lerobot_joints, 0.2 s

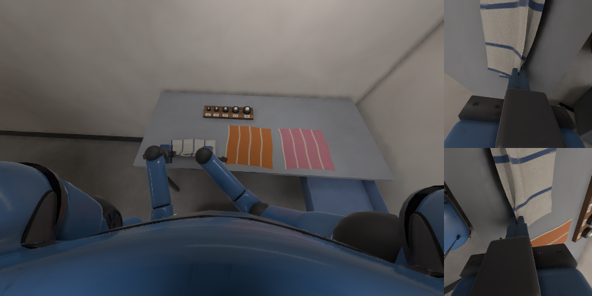R joints -47 12 91 -20 -83 -45, 478 96 826, 47 0 -88, 88 1 47, 4. L joints 18 -8 113 8 -78 -107, 475 310 827, 47 1 -88, -88 -1 -47, 3. Torso joints 677. Base. Camera 97 4 1586, 50 3 -87, 6 -100 0
{"right_j1.pos": -46.7, "right_j2.pos": 11.6, "right_j3.pos": 90.6, "right_j4.pos": -19.8, "right_j5.pos": -82.6, "right_j6.pos": -44.9, "right_grip.pos": 4, "left_j1.pos": 17.7, "left_j2.pos": -7.6, "left_j3.pos": 112.8, "left_j4.pos": 7.9, "left_j5.pos": -78.5, "left_j6.pos": -106.8, "left_grip.pos": 3, "t1.pos": 677.1, "forward.pos": 0.0, "left.pos": 0.0, "turn_left.pos": 0.0}

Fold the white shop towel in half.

{"right_j1.pos": -46.7, "right_j2.pos": 11.2, "right_j3.pos": 92.3, "right_j4.pos": -19.6, "right_j5.pos": -83.7, "right_j6.pos": -45.7, "right_grip.pos": 46, "left_j1.pos": 17.4, "left_j2.pos": -7.8, "left_j3.pos": 114.0, "left_j4.pos": 7.5, "left_j5.pos": -79.4, "left_j6.pos": -105.8, "left_grip.pos": 46, "t1.pos": 677.2, "forward.pos": -0.1, "left.pos": 0.0, "turn_left.pos": 0.0}
